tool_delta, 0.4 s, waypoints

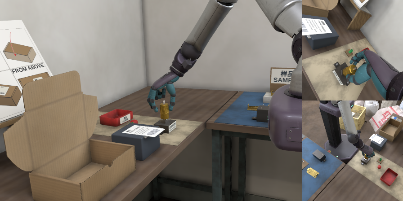R 25 344 1202, 0 100 -1, -100 0 0, 38, tips 15 20 125, 23 72 125, 6 72 125, -10 40 63, -21 39 58. Base. Camera 431, -1 25 97, 100 6 0

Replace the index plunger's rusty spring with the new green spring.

R499496500500499623498t500502500i500501500m500500501r500500503l500500502 B500500500
